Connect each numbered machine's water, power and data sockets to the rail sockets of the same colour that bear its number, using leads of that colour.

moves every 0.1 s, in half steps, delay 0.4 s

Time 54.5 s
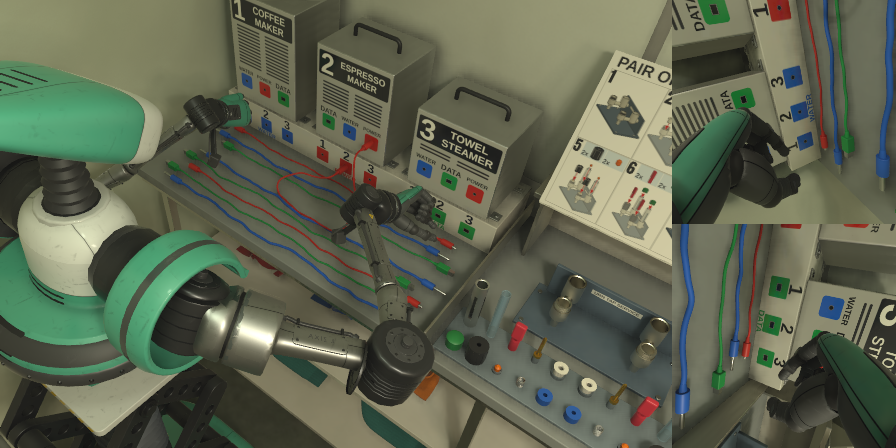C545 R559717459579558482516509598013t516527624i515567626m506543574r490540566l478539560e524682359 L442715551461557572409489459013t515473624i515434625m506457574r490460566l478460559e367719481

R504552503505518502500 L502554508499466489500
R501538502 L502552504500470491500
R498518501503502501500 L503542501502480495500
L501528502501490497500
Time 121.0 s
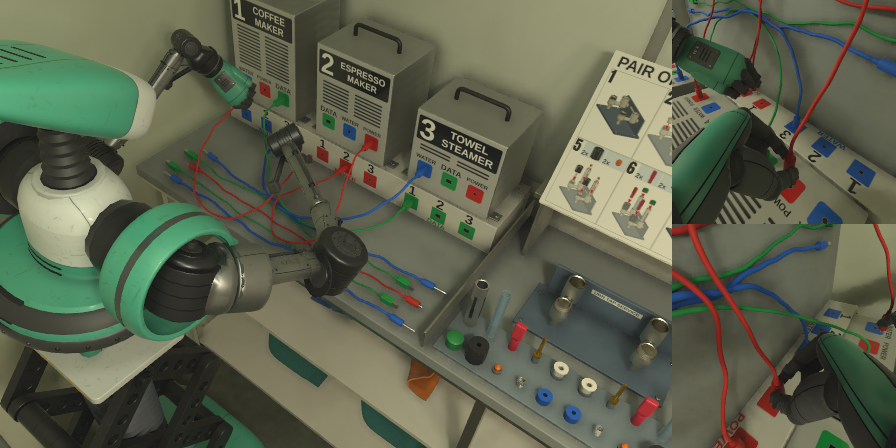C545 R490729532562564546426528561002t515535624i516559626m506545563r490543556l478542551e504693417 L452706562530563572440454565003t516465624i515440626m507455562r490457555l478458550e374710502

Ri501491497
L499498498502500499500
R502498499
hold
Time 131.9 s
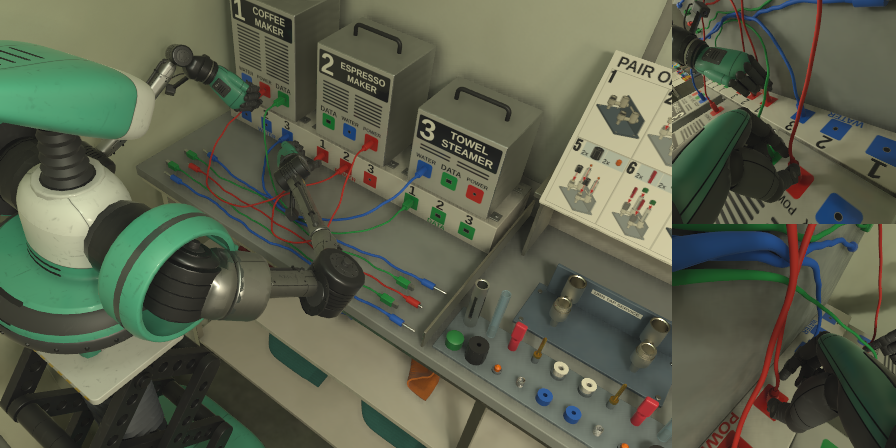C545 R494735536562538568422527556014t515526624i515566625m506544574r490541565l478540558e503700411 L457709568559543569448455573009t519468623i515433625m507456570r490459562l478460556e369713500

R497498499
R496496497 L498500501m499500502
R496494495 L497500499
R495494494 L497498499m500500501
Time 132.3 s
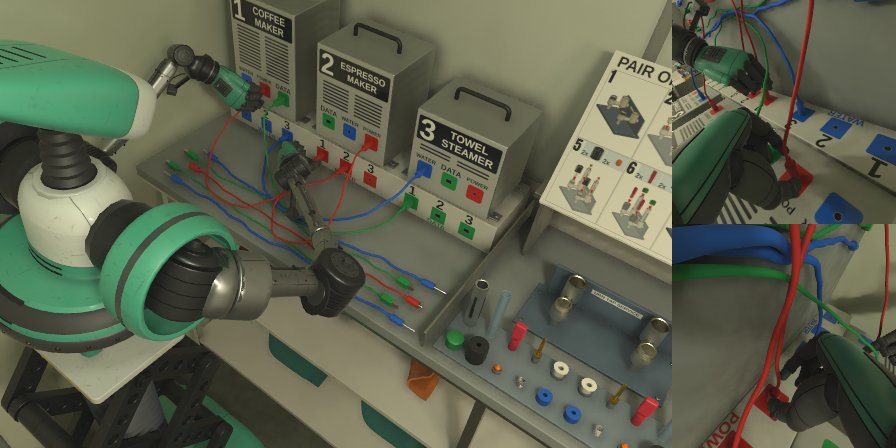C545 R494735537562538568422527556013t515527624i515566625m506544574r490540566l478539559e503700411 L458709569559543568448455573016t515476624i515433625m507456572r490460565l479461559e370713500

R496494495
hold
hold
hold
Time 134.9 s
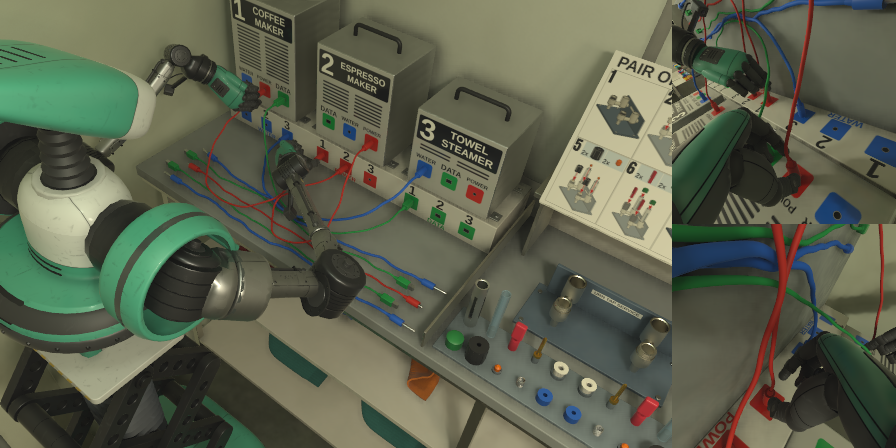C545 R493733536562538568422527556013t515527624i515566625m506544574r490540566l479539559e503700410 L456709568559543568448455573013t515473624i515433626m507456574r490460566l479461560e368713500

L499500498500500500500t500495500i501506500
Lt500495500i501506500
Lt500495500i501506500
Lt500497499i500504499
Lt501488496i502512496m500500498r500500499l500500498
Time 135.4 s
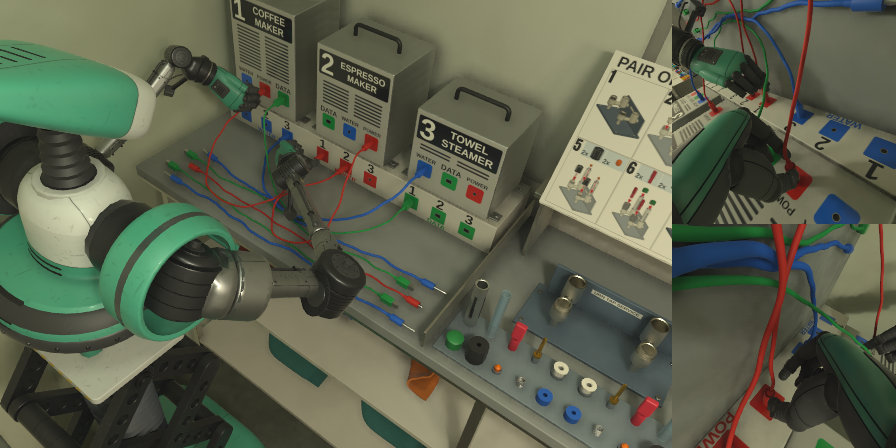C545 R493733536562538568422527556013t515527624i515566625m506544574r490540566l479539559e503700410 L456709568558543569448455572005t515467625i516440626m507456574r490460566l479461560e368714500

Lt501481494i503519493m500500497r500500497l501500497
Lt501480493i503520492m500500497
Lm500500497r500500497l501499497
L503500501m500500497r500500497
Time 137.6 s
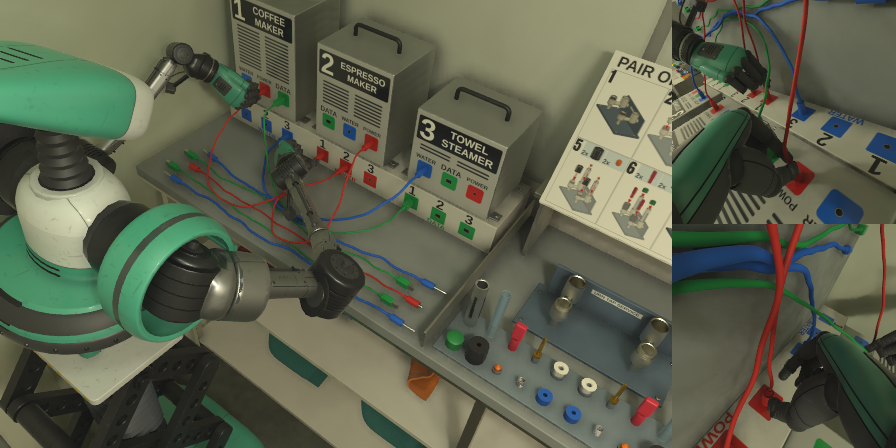C545 R492733536562537569422527556013t515527624i515566625m506544574r490540566l479539559e503700410 L457708569558543569448455572000t518461624i516444626m507455563r490458556l478458551e370712501

L497500493
L497500493
hold
hold
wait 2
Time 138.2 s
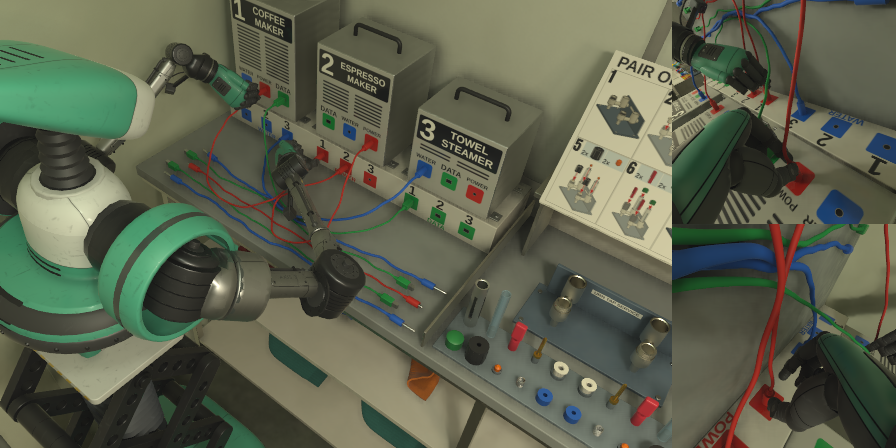C545 R493733536562538568422527556013t515527624i515566625m506544574r490540566l479539559e503700410 L457708568558543569448455572000t517461624i516445626m507455563r490458556l478458550e369713501

hold
Lt500485494i503517493r500499500l500500501
Lt499493497i501508496m500500502r500500503l501501503
Lt499505500i500495499m500501507r500501504l501503507
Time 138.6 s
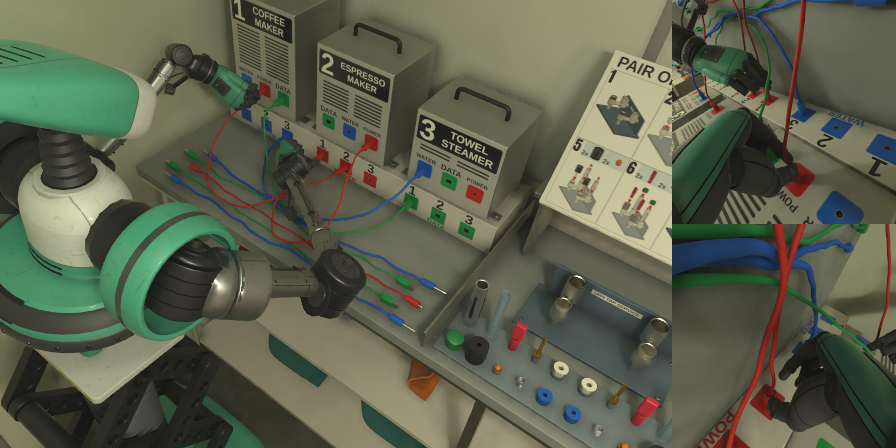C545 R493733536562538568422527556013t515527624i515566625m506544574r490540566l479539559e503700410 L457708568559543569448455572000t517462624i516445626m507455563r490458556l478458551e369713500

Lt498510500i499489500m500501510r500502508l501503506
Lt499510500i499488500r500501504l500501505
Lt499507500i499492500m499500505
Li500498500r500500502l500500502
Lm500500501
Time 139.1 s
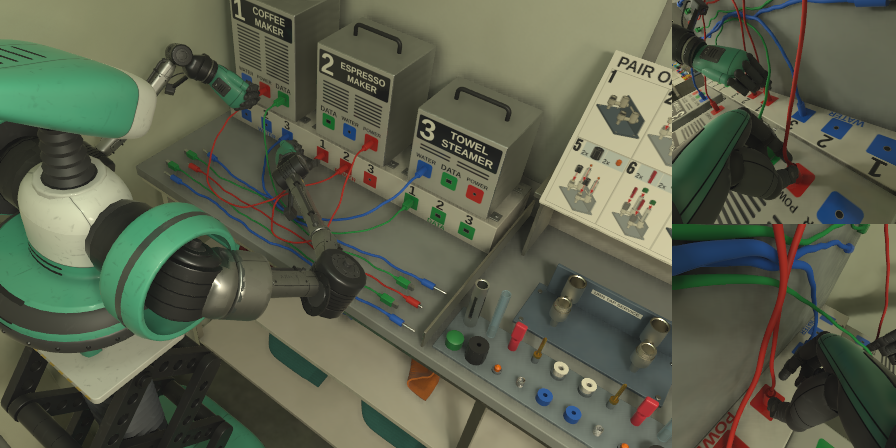C545 R493733536562538568422527556013t515527624i515566625m506544574r490540566l479539559e503700410 L457708568559543569448455572000t516465624i516443625m507456567r490458560l479460555e368713500

Lr500500502
L496496495t500499500r500500502
L490492489
L484484481
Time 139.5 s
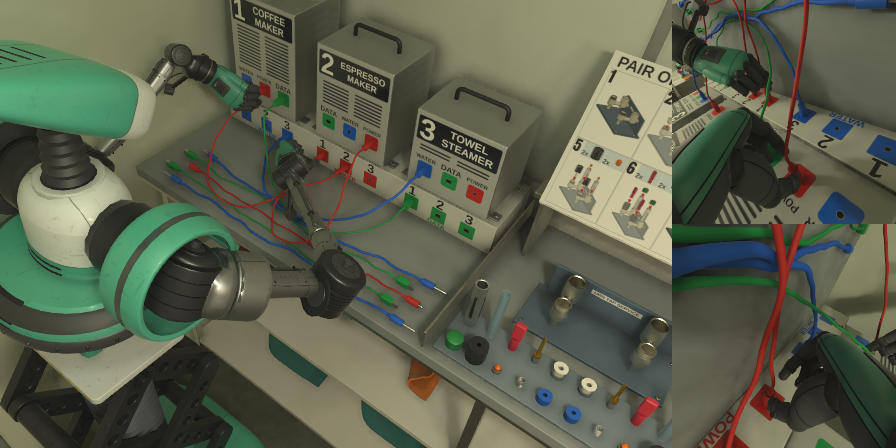C545 R493733536562538568422527556013t515527624i515566625m506544574r490540566l479539559e503700410 L457708568559543569448455572013t515473624i515433625m506456574r490459564l478461559e368713500

L481476474
L478464466500498500500
L482462462502496499500e493510490
L499470461500490496500
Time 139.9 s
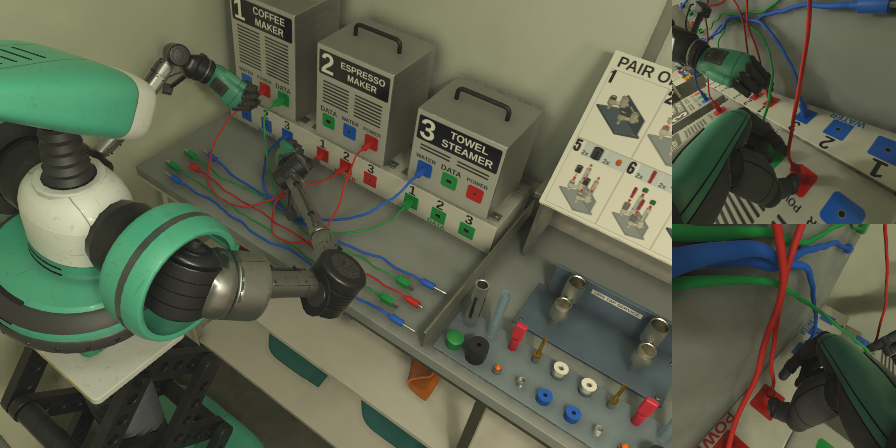C545 R493733536562538568422527556013t515527624i515566625m506544574r490540566l479539559e503700410 L456707566559543569448455572013t515473624i516434625m506456574r490459566l478461560e368714500

L522484458498486492500
L543496460499482489500
L552506465499478487500
L551514472499480487500
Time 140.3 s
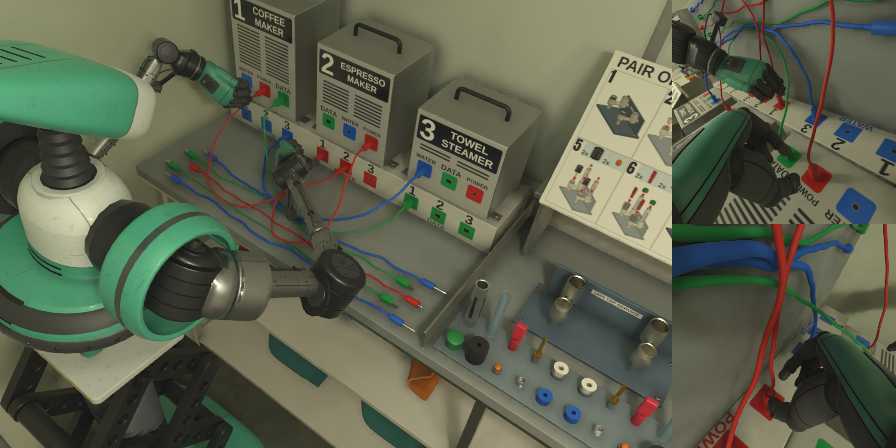C545 R493733536562538568422527556013t515527624i515566625m506544574r490540566l479539559e503700410 L451700560557542570446455571013t515472624i516434625m506456574r490459566l478461560e365715499

L540518481499484489500
L527514492501488493500
L516510497
hold
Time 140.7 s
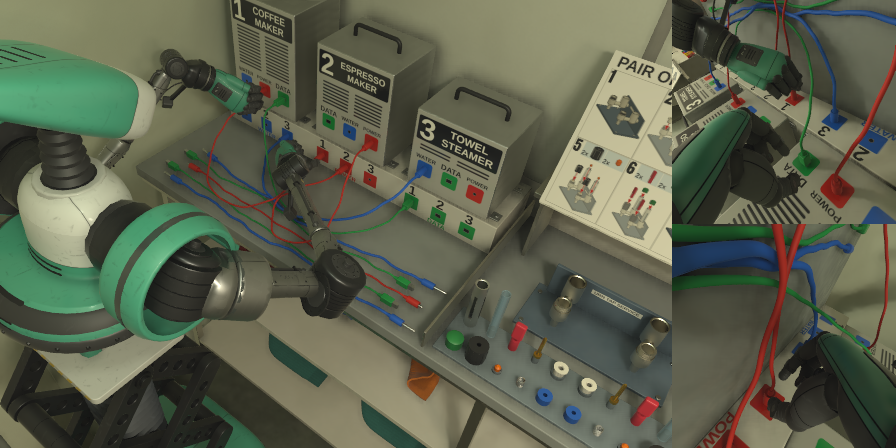C545 R493733536562538568422527556013t515527624i515566625m506544574r490540566l479539559e503700410 L460700552550539577433461563013t515472624i516434625m506456574r490459566l478461560e368719494

L502502499500498500500
hold
hold
L503506507499502498500
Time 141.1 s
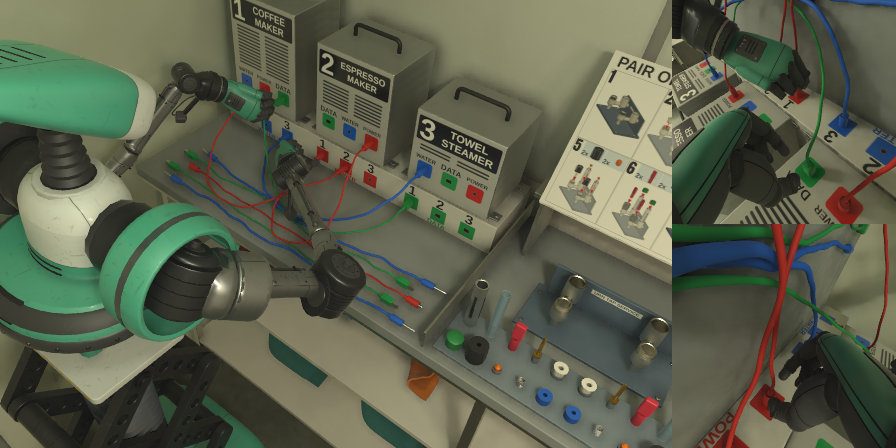C545 R493733536562538568422527556013t515527624i515566625m506544574r490540566l479539559e503700410 L465703551546537581428463558013t515472624i516434625m506456574r490459566l478461560e371722490

L506514517
L508520523e507500497
L508518523
L509516520
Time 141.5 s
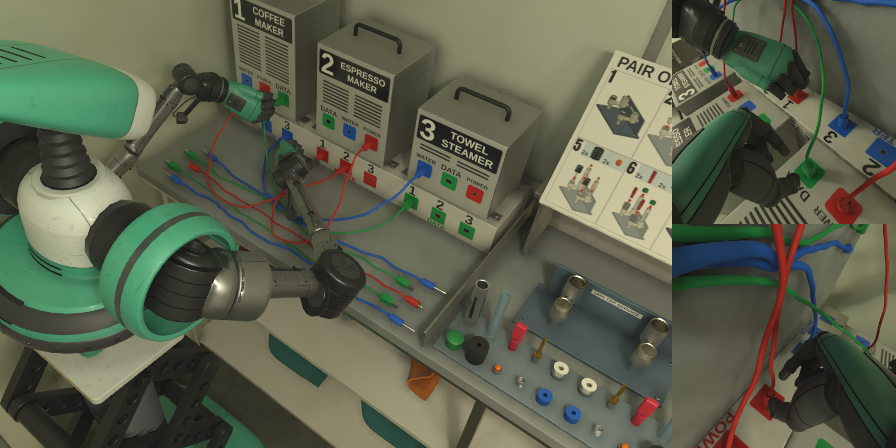C545 R493733536562538568422527556013t515527624i515566625m506544574r490540566l479539559e503700410 L465703551546537581427463558013t515472624i516434625m506456574r490459566l478461560e371722490

L508512516
L508508512
L506504508
L504502505
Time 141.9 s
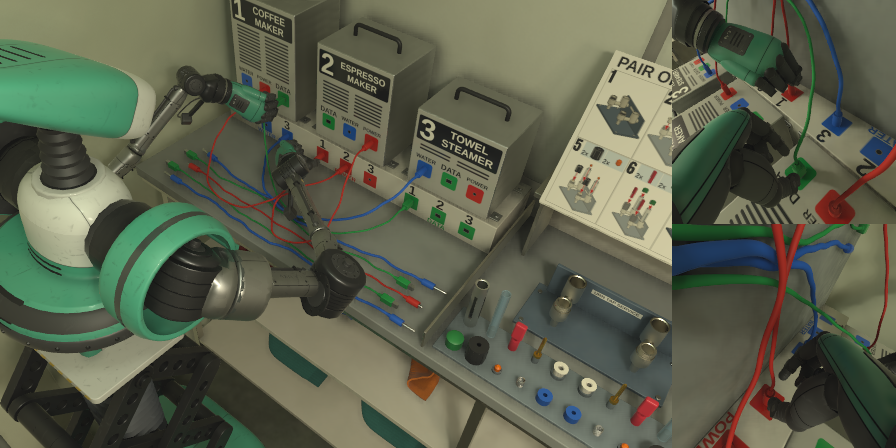C545 R493733536562538568422527556013t515527624i515566625m506544574r490540566l479539559e503700410 L467706555546537581427464558013t515472624i516434625m506456574r490459566l478461560e372721489

hold
hold
hold
L498500501498508501500t500496500i500504500
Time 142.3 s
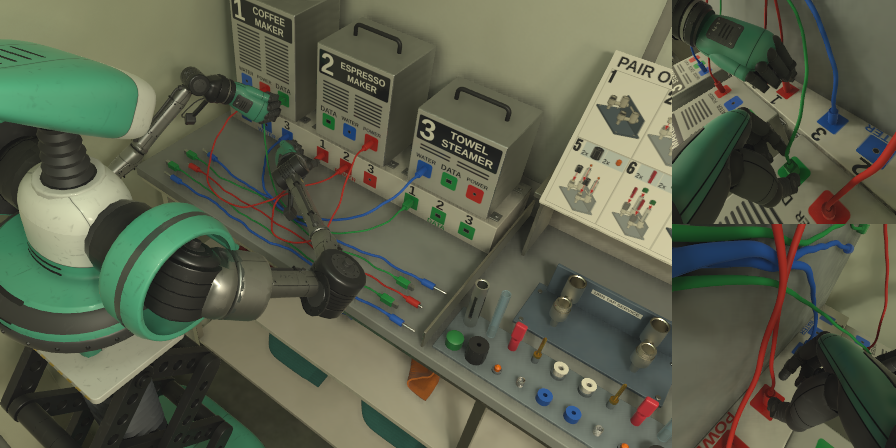C545 R493733536562538568422527556013t515527624i515566625m506544574r490540566l479539559e503700410 L468708558546537581427464558013t515472624i516434625m506456574r490459566l478461560e373721490

L499498503496514502500
Li500504500
Lt500497500i500505500
Lt500497500
L500498500t500497500i501505500
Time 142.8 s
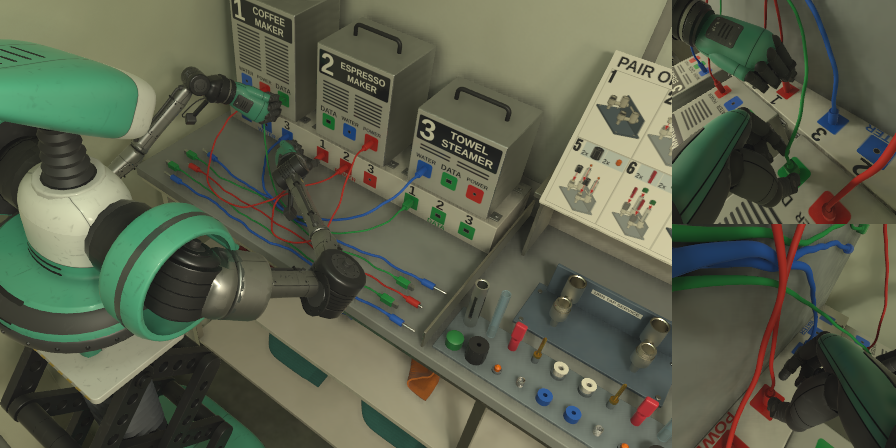C545 R493733536562538568422527556013t515527624i515566625m506544574r490540566l479539559e503700410 L469708558548537580428464560011t515471624i516434625m506456574r490459566l478461560e373720491

Lt500497500i501505500
Lt499497500i500503500
Lt500497501i500499500
Lt500496500
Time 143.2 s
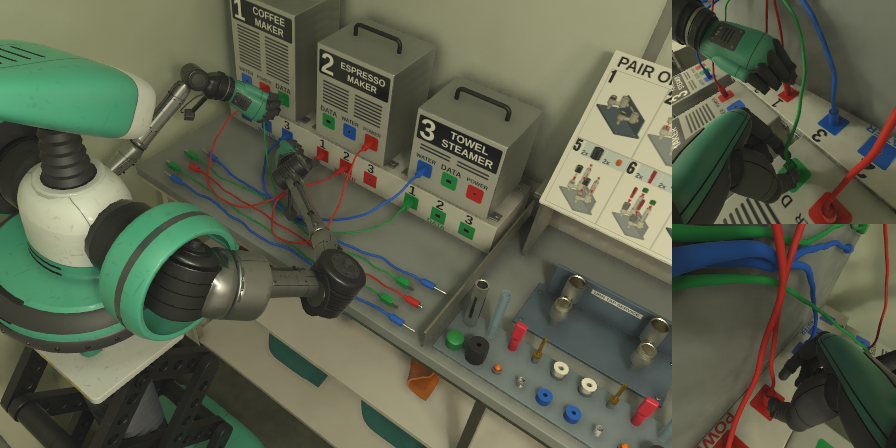C545 R493733536562538568422527556013t515527624i515566625m506544574r490540566l479539559e503700410 L469708558551538577431464563004t515467624i516440625m506456574r490459566l478461560e373719492

Lt500495500i500499500
Lt500498499i500502499
L504500503t501494498i501508498m500500499r500500499l500500499
L505500506t501490496i502512496m500500497r500500497l501500497
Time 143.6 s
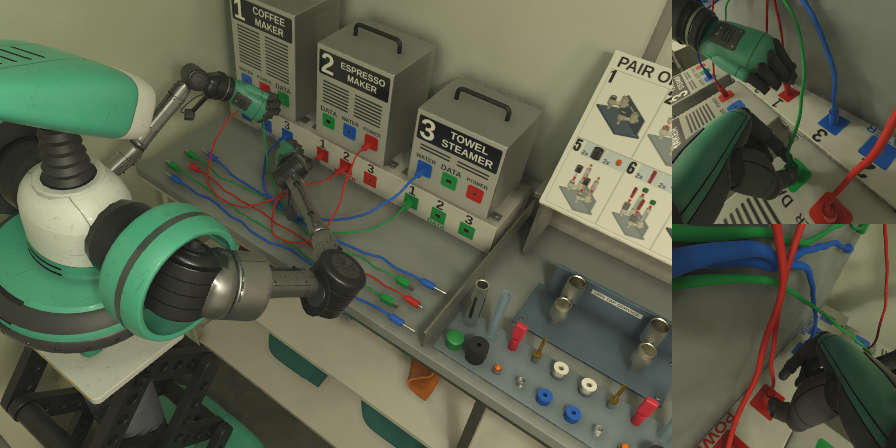C545 R493733536562538568422527556013t515527624i515566625m506544574r490540566l479539559e503700410 L469708558551538577431464563000t515464624i516443626m506456574r490459566l478461560e373719492

L505500506t501488496i502513496
Lt501487495i502514495m500500497r500500497l501499497
Lt501485494i502516494m500500497r500500497l501499497
Lt501483494i503517493m500500497
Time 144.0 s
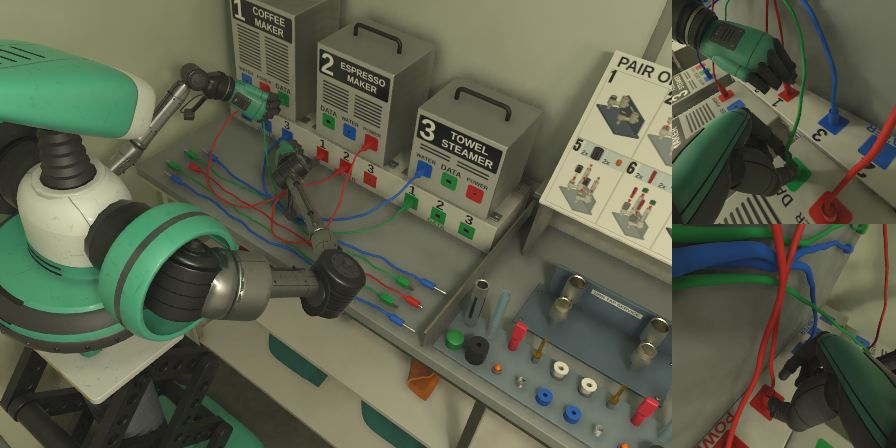C545 R493733536562538568422527556013t515527624i515566625m506544574r490540566l479539559e503700410 L469708558551538577431464563000t515462624i516442626m506456574r490459566l478461560e373719492

Lm500500497r500500497l500500498
L505502511m500500497l500500498
L509502514m500500497r500500497l500500498
R501502502 L510502517
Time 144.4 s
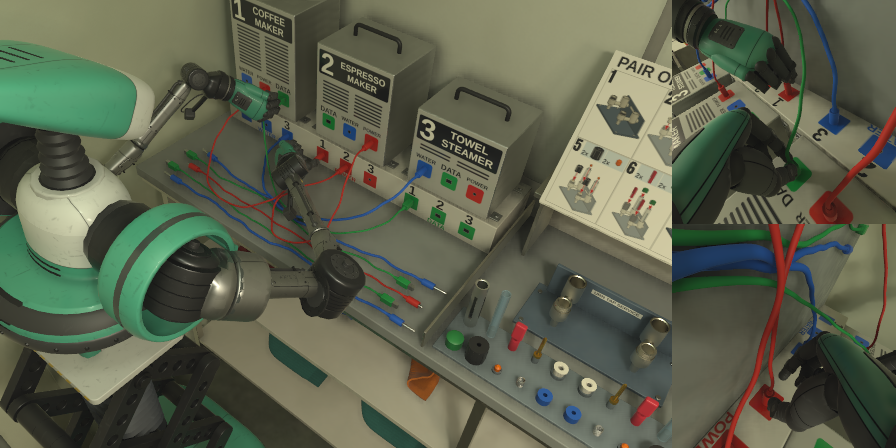C545 R492733536562538568422527556013t515527624i515566625m506544574r490540566l479539559e503700410 L469708558551538577431464563000t516461624i516444625m507456570r490459562l479460556e374719492

R502502504498500501500 L514504520m500500497r499499498l500499498
L511504519
hold
R504506505 Lm500499499r500499499l500499499
